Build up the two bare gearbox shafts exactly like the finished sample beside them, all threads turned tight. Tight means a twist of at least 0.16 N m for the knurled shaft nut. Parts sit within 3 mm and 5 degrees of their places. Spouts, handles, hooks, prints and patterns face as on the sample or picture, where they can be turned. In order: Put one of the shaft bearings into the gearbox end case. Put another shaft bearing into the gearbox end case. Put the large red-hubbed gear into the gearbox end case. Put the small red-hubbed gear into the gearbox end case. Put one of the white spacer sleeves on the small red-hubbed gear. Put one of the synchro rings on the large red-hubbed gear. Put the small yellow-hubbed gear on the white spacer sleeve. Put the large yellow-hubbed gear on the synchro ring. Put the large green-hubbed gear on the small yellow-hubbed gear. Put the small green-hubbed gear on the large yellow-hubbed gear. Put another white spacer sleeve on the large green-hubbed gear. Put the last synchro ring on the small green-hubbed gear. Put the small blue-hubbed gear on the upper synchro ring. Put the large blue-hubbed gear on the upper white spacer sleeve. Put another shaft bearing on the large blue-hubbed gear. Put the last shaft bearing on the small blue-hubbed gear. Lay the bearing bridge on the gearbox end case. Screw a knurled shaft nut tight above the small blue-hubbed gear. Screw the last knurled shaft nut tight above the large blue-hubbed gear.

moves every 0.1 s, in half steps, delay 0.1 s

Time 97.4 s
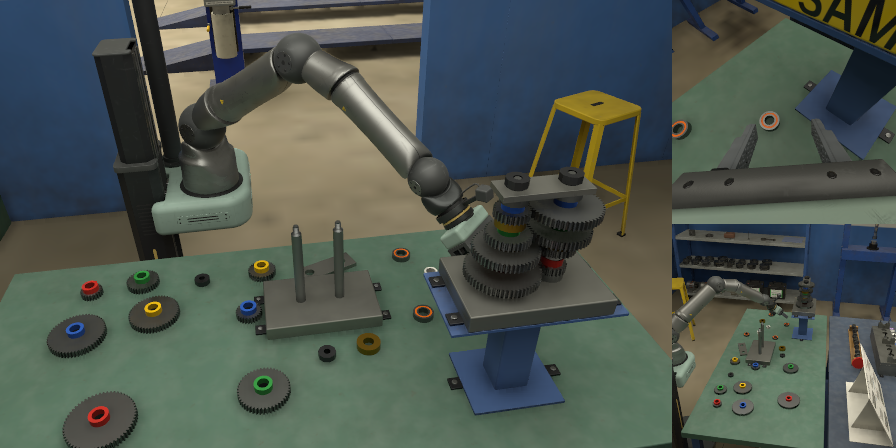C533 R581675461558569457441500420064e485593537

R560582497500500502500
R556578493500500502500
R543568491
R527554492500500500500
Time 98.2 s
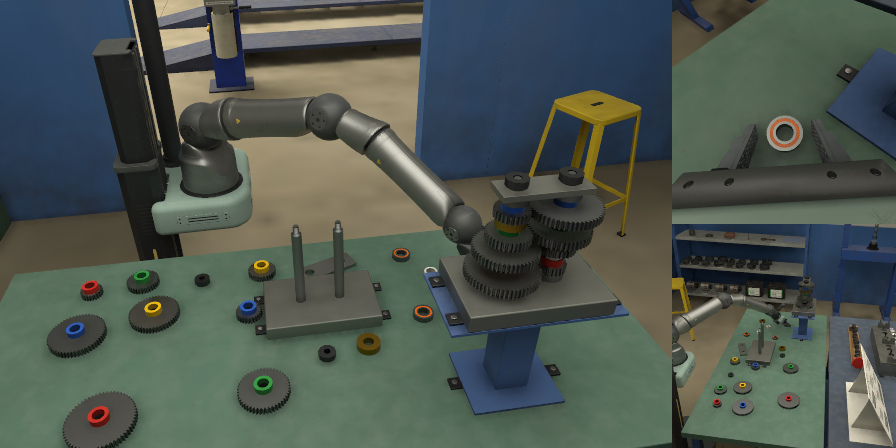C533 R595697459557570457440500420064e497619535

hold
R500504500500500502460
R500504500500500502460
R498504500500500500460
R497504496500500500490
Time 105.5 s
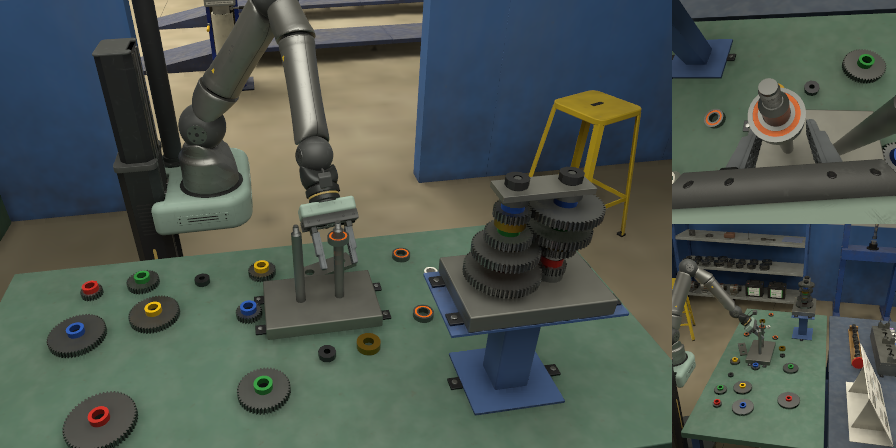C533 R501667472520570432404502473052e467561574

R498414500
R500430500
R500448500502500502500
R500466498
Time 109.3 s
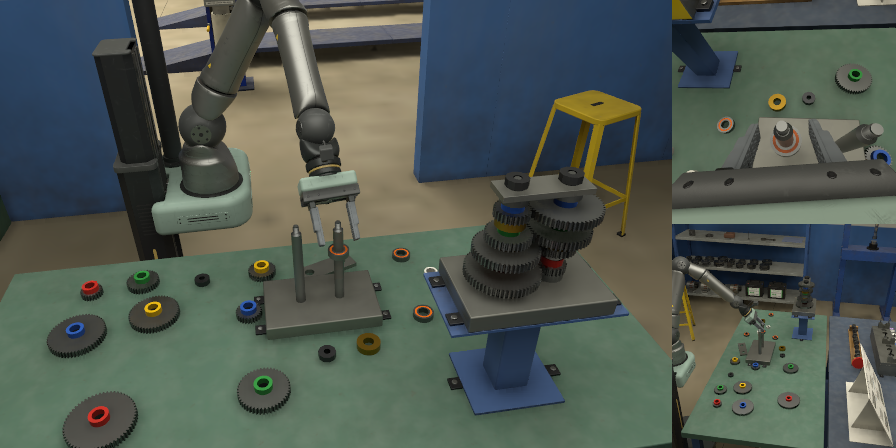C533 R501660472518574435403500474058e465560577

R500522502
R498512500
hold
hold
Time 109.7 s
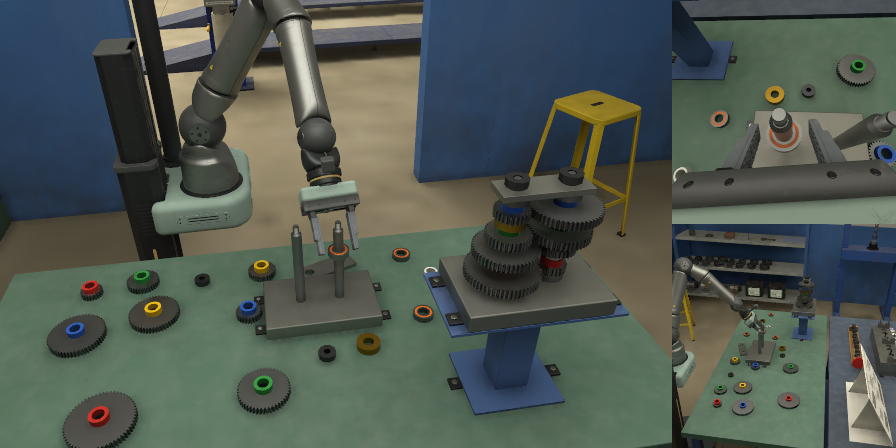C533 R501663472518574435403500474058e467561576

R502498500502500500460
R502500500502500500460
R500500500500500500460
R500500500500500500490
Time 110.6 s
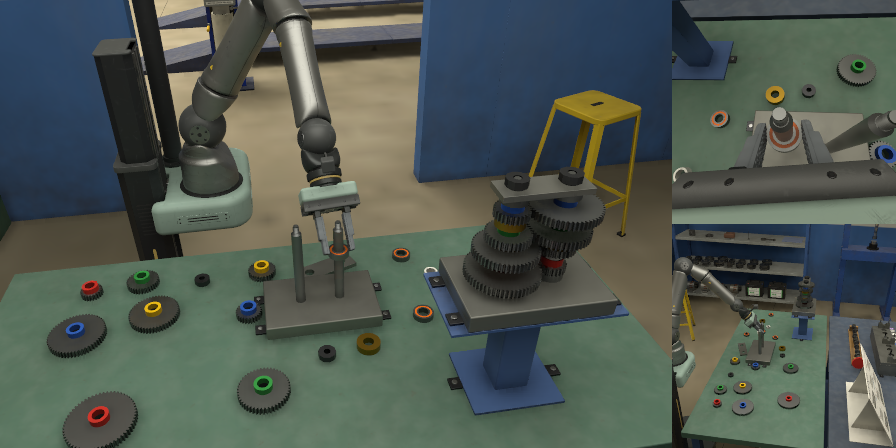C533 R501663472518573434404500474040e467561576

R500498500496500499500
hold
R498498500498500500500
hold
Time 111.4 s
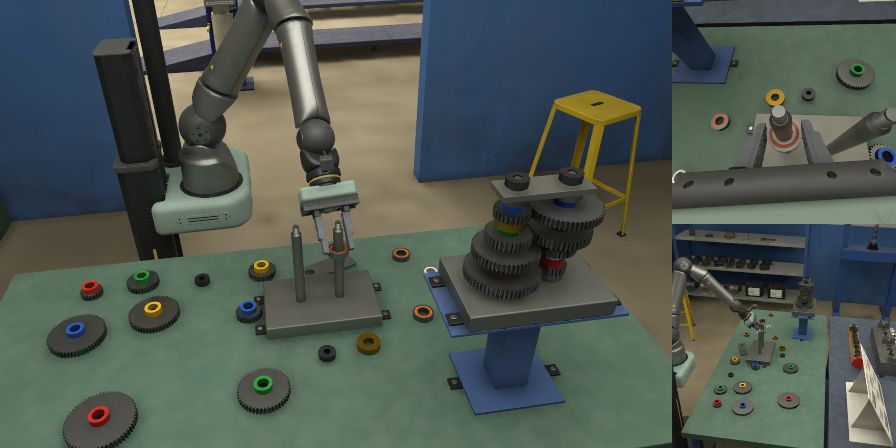C533 R501663473518571432404500474040e468562576

R500558500
R500572500
R500572500
R500564500
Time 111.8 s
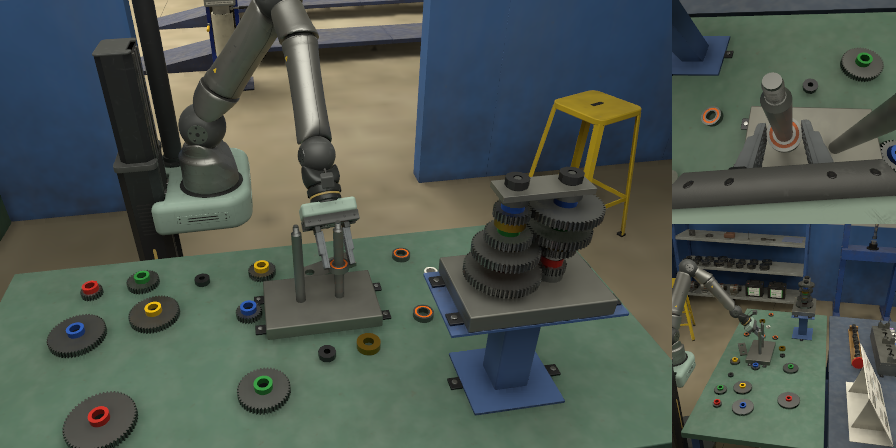C533 R501676472518571432404500474040e474567569

R500548500
R500534500
R500522500
R500516500
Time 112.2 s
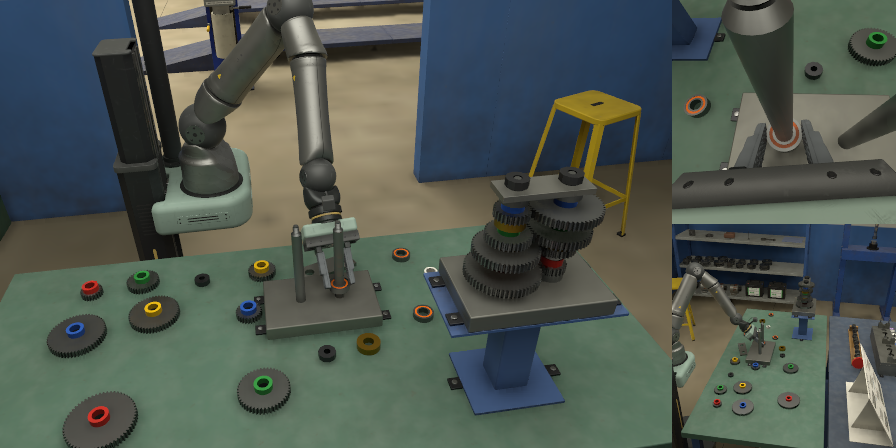C533 R501686472518571432403500474040e478571564

hold
hold
hold
R500520500
R500528500504500501500
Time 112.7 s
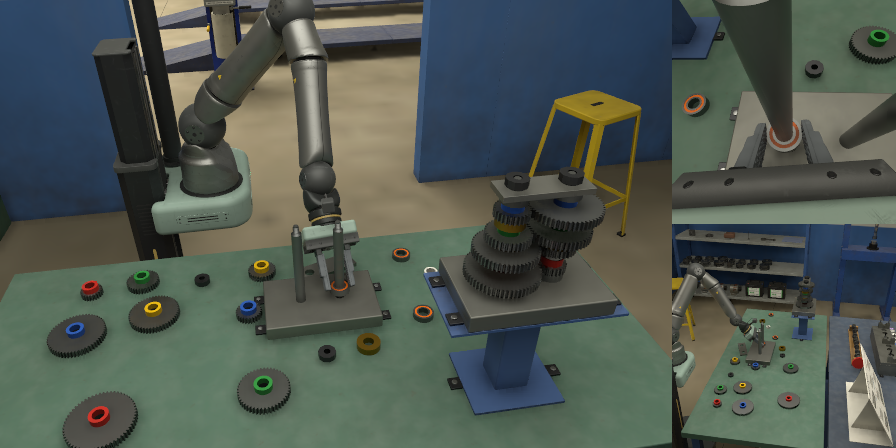C533 R501686472519570431404500474040e478571564

R500536500
R500538502507500503500
R500534502
hold
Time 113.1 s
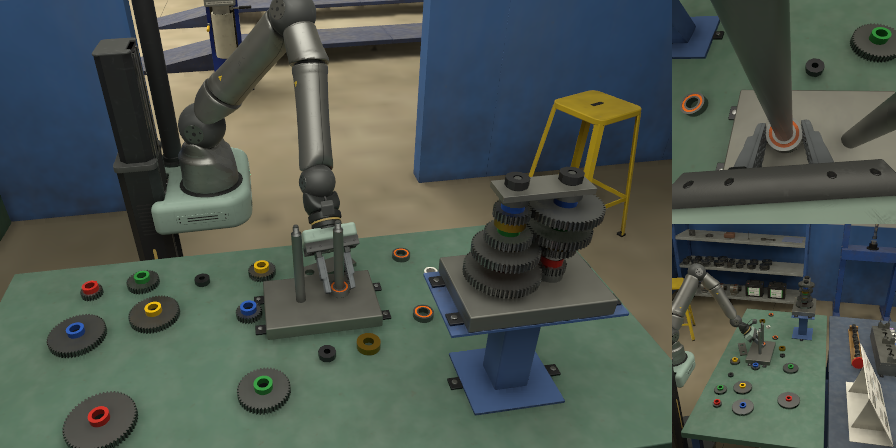C533 R501688472519570431403500474040e479572563

hold
hold
R498528502
R498530502
R500530502
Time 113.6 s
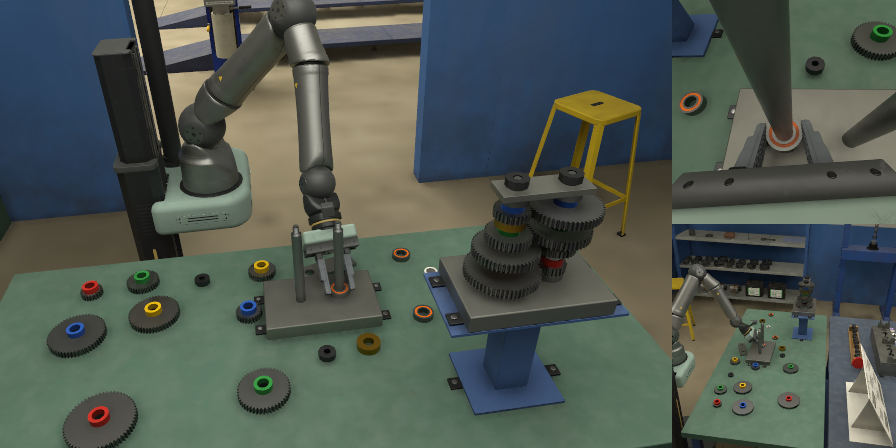C533 R501689472519570431403501474040e479573562

R500530502
R500530502
R498532502
R498528502507498503500
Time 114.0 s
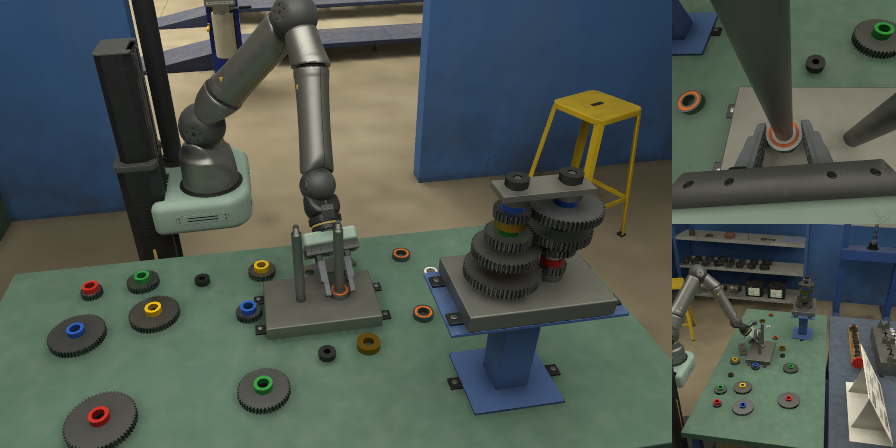C533 R501689472519570431403501474040e480573562

hold
hold
R500528502
hold
R500532502
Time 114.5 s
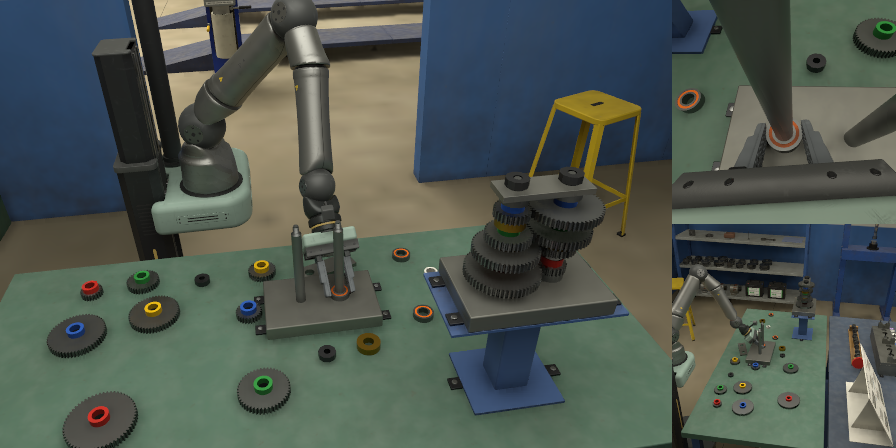C533 R501690472519570431404500473040e480573562

hold
R500524502
R500516502504500501500
R500510500
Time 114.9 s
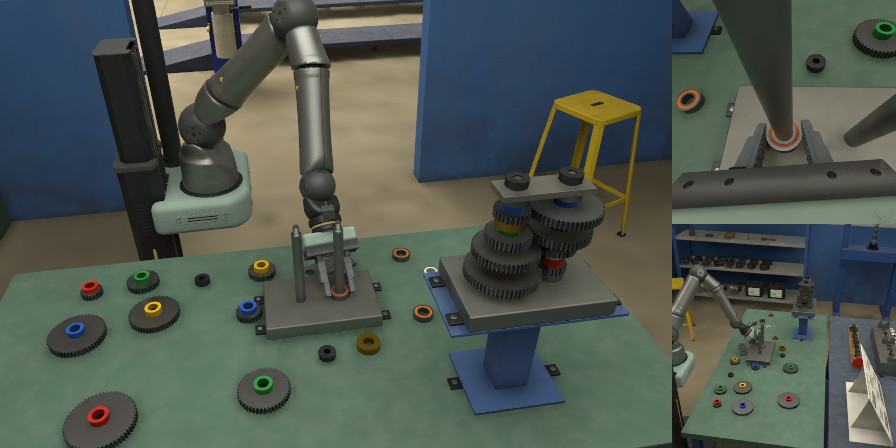C533 R501690472519570431404500473040e480573562

R500504500
R500504500502500502500
hold
hold
R500500500500500500500
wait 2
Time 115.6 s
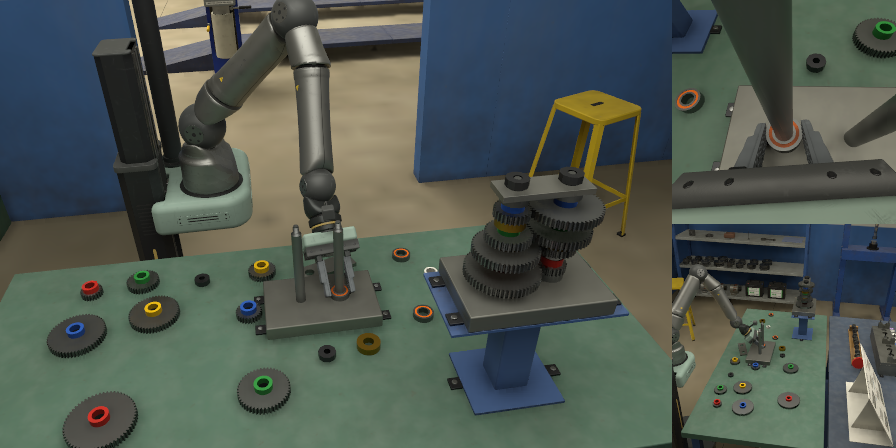C533 R501690472519570431404500473040e479573562

hold
R500500500500500500524
hold
hold
hold
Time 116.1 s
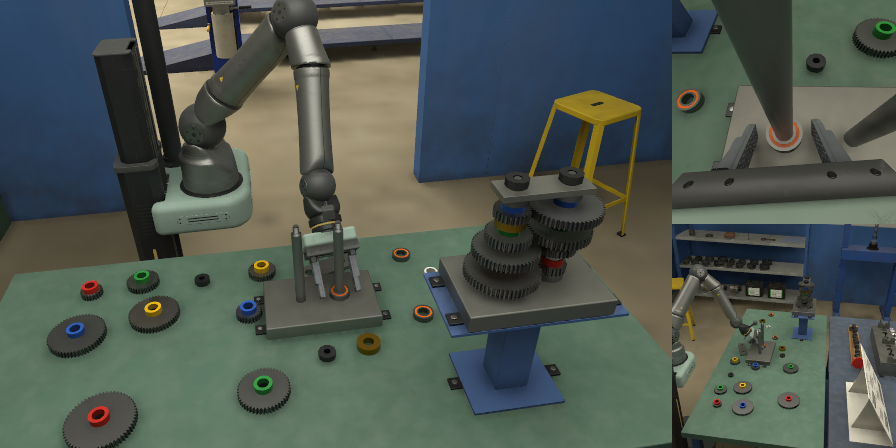C533 R501690472519570431404500473064e479573562

R499498506
R495494523
R499486547502498500500
R513478571502492500500
R533474580500488500500
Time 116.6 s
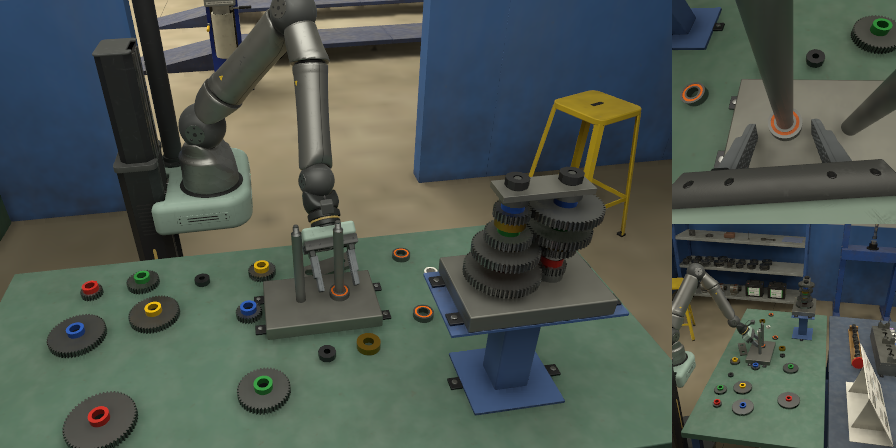C533 R502687482521571433404501471064e477569570

R557480580498484502500
R578486571500480502500
R594490560500478500500
R599496550500478500500
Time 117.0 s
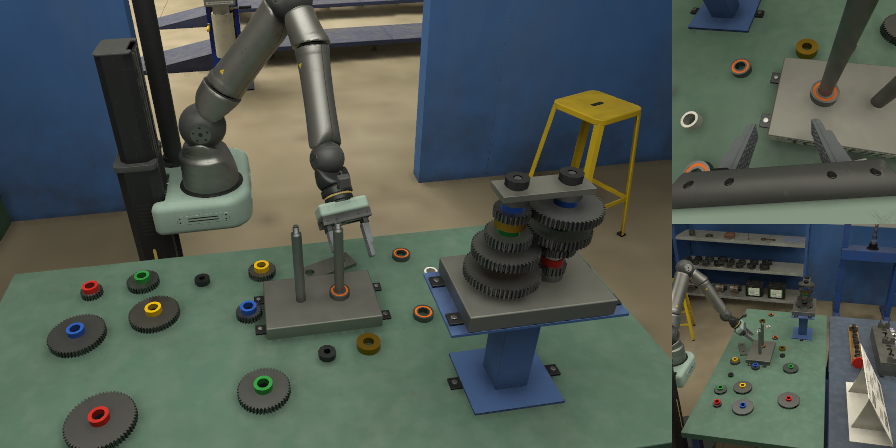C533 R515683497529571436409500459064e477568584

R606500542500476500500
R606500534500474498500
R607500528500474498500
R609500524500476500500
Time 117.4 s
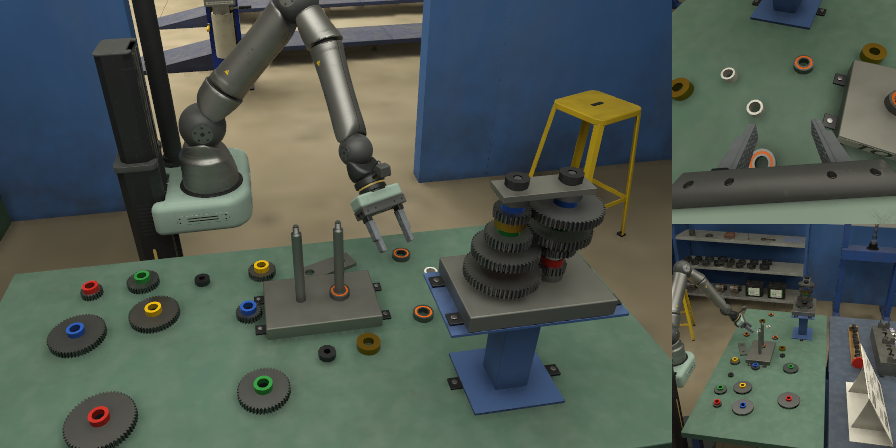C533 R539683505540571442418500443064e481572586

R610500518500476500500
R611502511500474500500
R609500501500476500500
R611498497500476498500
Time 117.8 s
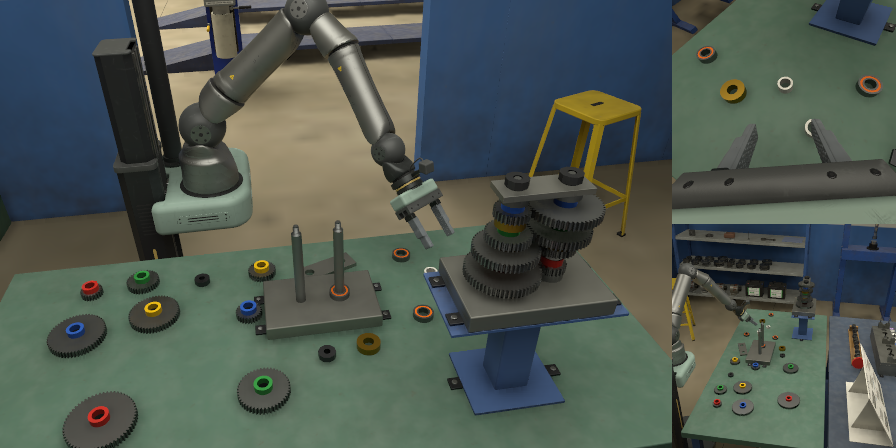C533 R563683508550571450430499429064e487578580

R610500493502476498500
R609500485502476500500
R608500481500476500500
R608504479500476498500
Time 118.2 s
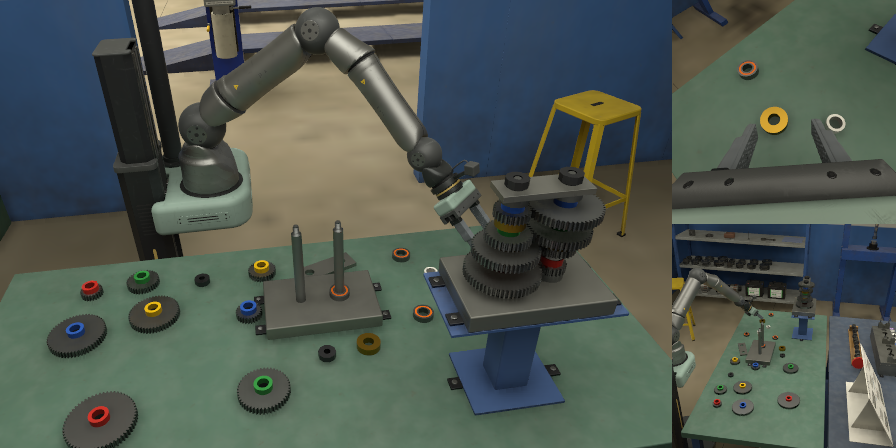C533 R588683506558571460444500417064e493588566

R606510478500478498500
R604518476500480498500
R602528478500480498500
R587538476500484500500
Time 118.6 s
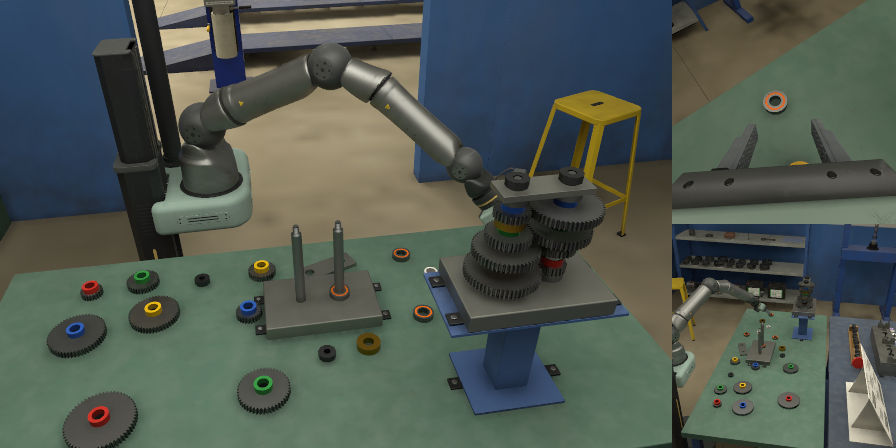C533 R614687501565571471460500408064e501608552

R560544481500492500500
R537542488500496498500
R517532495
R504520497
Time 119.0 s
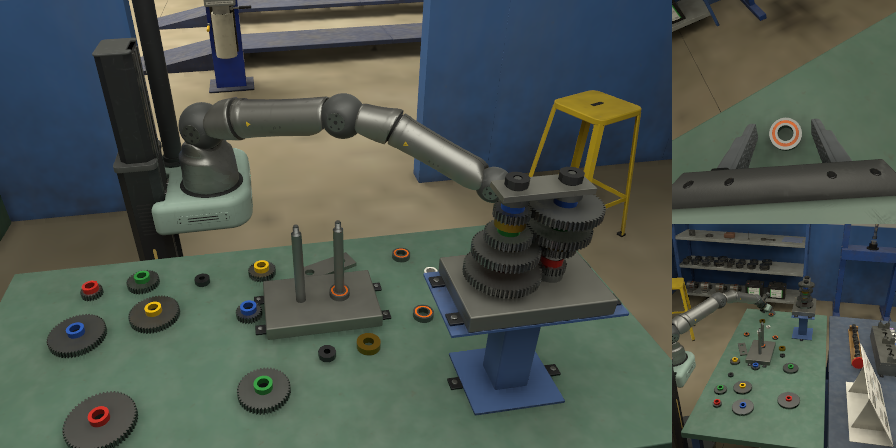C533 R623695499566571474464499407064e505628547

R500508500
hold
hold
hold
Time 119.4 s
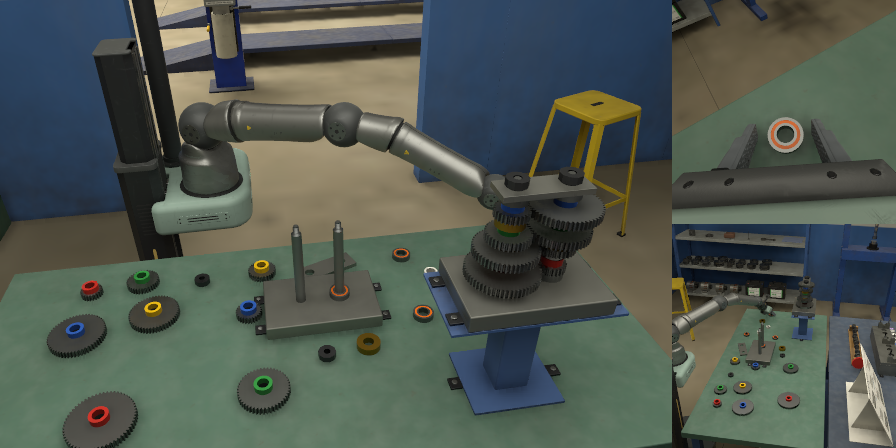C533 R623696498566570474464500407064e505629547

R500500500500500500460
R500500500500500500460
R500500500500500500460
R500500500500500500490
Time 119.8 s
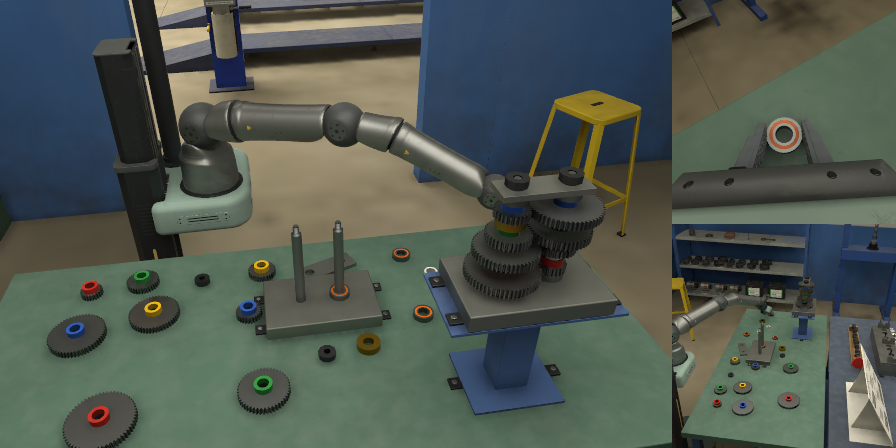C533 R623696499566570474464500407040e505629547

R496494499500500500490
R484480500500502500490
R466462501500504500500
R443446499500510500500
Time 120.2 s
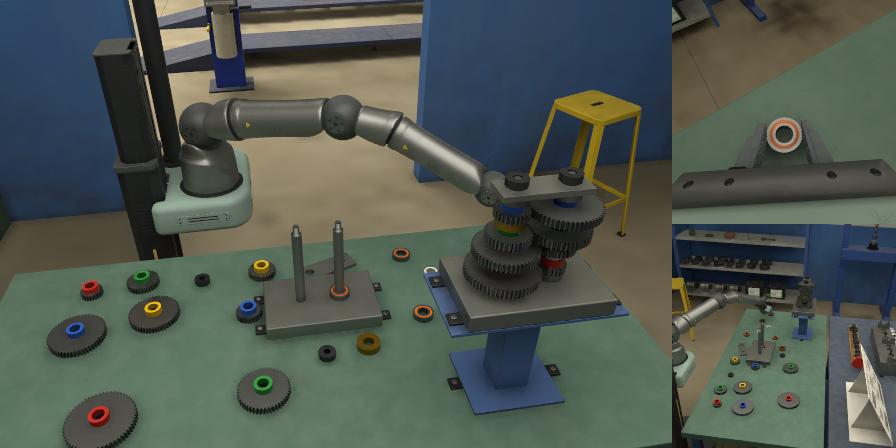C533 R618691499566570472461500408040e503619548

R426440493500514500500
R416438491500518502500
R408440484500520502500
R406442482500522500500
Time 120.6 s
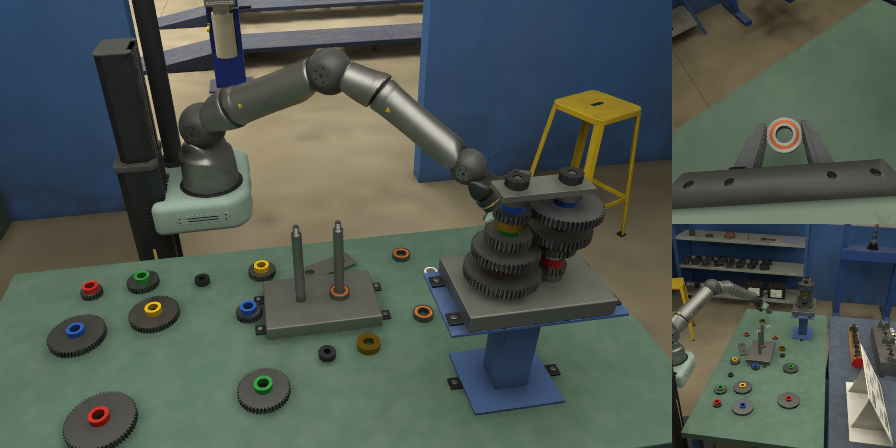C533 R602679497562570465451500413040e495595555

R406444478502522500500
R406444478500524502500
R405446476500524502500
R406448478500524500500
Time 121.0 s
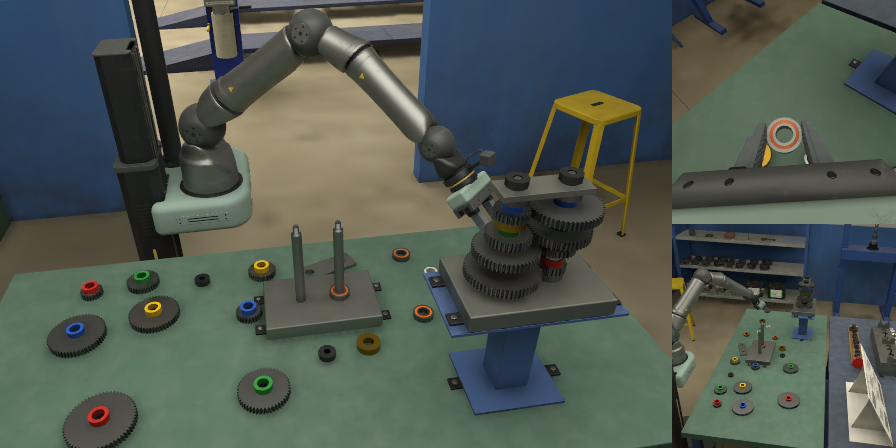C533 R578665491554570454435500424040e485578564

R403448474500526500500
R403448476500526502500
R403450474500524502500
R403452474500524500500
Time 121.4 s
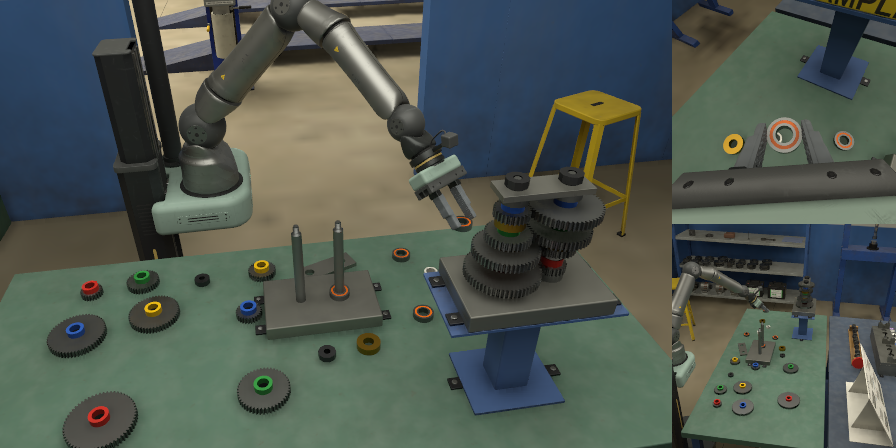C533 R556654486545570445422501438040e476568573

R401454475500524500500
R399456475498524502500
R399460473498524502500
R399462475500522500500
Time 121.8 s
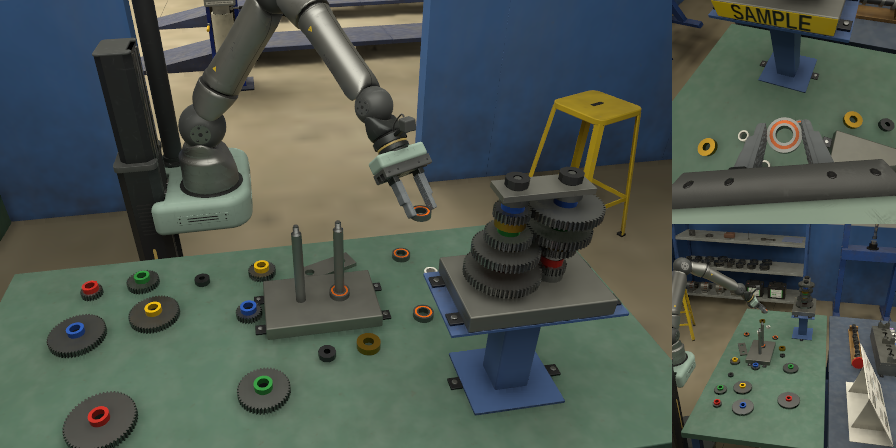C533 R533645481534570438412500452040e467561581

R397466475500520500500
R395472474500520502500
R395478476500518502500
R393484474500516500500
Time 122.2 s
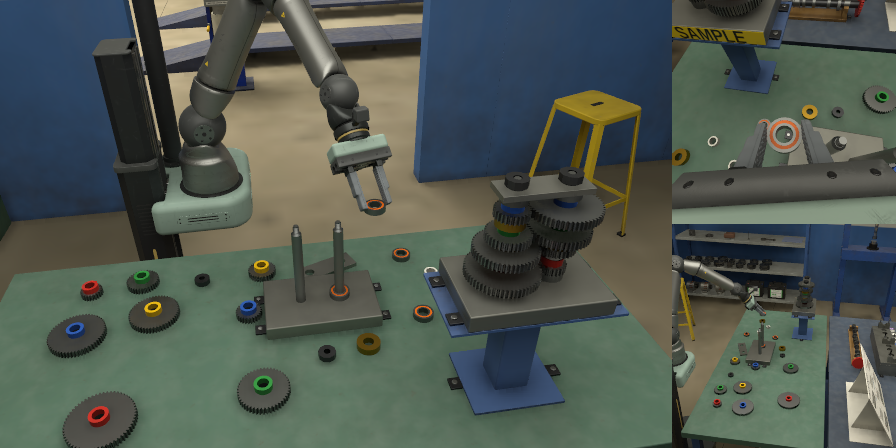C533 R513640476526571434407501464040e457556584

R393490474498514500500
R397500475498512502500
R406508478500510502500
R422512482
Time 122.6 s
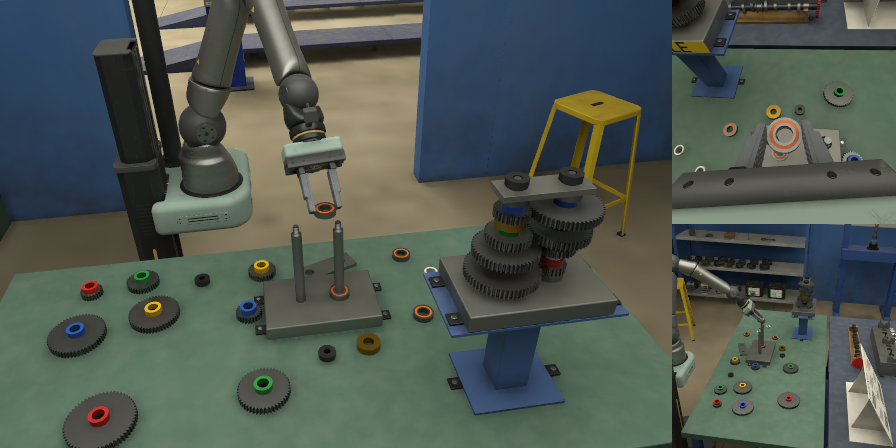C533 R488640471519571432404500473040e448552583

R446512488500502500500
R467508493
R483506495
R493502497
